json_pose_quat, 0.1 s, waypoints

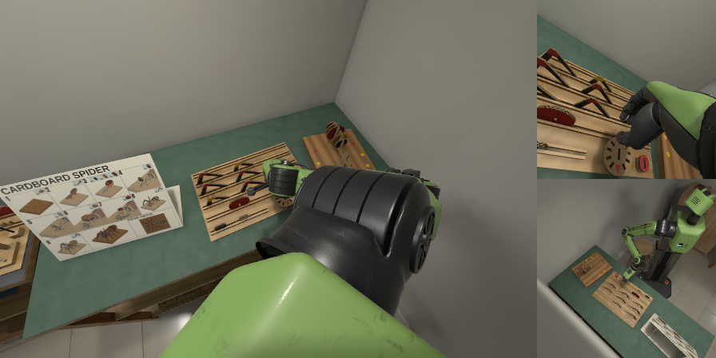R 313 -348 156, 1 -3 -100, 73 -68 3, 20, tips 15 29 124, 24 64 125, 6 64 125, -10 40 66. Base. Head -52 58. Camera 93 -55 769, 33 -42 -85, -79 -62 0
{"arm": {"position": [0.313, -0.348, 0.156], "rotation": [0.017, 0.916, 0.400, 0.000], "gripper": 0.020, "thumb": [0.015, 0.029, 0.124], "index": [0.024, 0.064, 0.125], "middle": [0.006, 0.064, 0.125], "ring": [-0.010, 0.040, 0.066]}, "base": [0.000, 0.000, 0.000], "head": [-0.908, 1.011]}

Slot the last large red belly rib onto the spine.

{"arm": {"position": [0.312, -0.348, 0.157], "rotation": [0.019, 0.916, 0.400, 0.000], "ring": [-0.010, 0.041, 0.065]}, "base": [0.000, 0.000, 0.054], "head": [-0.906, 1.012]}
